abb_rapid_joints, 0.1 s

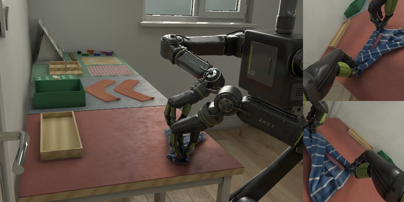R joints 89 13 -106 118 32 -95 110, 446 19 28, 26 -1 -97, 97 -1 26, 0, tips 16 38 125, 22 50 125, 4 47 126, -12 47 121, -28 49 109. L joints 40 52 -34 108 72 -68 -7, 492 216 29, 4 -6 -100, -71 70 -7, 0, tips 16 -38 125, 22 -51 126, 4 -48 126, -12 -47 122, -28 -49 109. Torso joints 306. Base. Camera 874 1030 476, -31 -90 -31, -95 31 4
T_ROB_R: MoveAbsJ [88.6,13.2,-105.7,118.1,32.0,-94.7,110.3], vmax, fine, tool0;
T_ROB_R: g_MoveTo 0.0;
T_ROB_R: Set_thumb [15.6,38.0,125.5];
T_ROB_R: Set_index [22.2,49.6,125.4];
T_ROB_R: Set_middle [4.4,46.9,125.8];
T_ROB_R: Set_ring [-12.2,47.4,121.4];
T_ROB_R: Set_little [-28.0,48.5,109.0];
T_ROB_L: MoveAbsJ [40.2,52.4,-34.5,107.8,71.6,-67.9,-7.3], vmax, fine, tool0;
T_ROB_L: g_MoveTo 0.0;
T_ROB_L: Set_thumb [15.8,-38.4,125.4];
T_ROB_L: Set_index [22.1,-51.4,125.9];
T_ROB_L: Set_middle [4.4,-47.7,126.0];
T_ROB_L: Set_ring [-12.3,-47.1,122.0];
T_ROB_L: Set_little [-28.0,-48.6,109.5];
Set_torso [306.4];
Set_base [0.0,0.0,0.0];

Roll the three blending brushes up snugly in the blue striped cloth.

T_ROB_R: MoveAbsJ [88.7,13.3,-105.6,118.1,32.1,-94.6,110.3], vmax, fine, tool0;
T_ROB_R: Set_thumb [16.1,56.6,118.8];
T_ROB_R: Set_index [20.2,39.3,121.9];
T_ROB_R: Set_middle [4.7,42.2,123.1];
T_ROB_R: Set_ring [-12.2,47.8,121.6];
T_ROB_R: Set_little [-27.9,48.5,109.0];
T_ROB_L: Set_thumb [16.3,-56.1,118.9];
T_ROB_L: Set_index [20.5,-41.7,122.0];
T_ROB_L: Set_middle [4.7,-42.5,123.2];
T_ROB_L: Set_ring [-12.3,-47.0,122.0];
Set_base [-0.1,0.2,0.0];
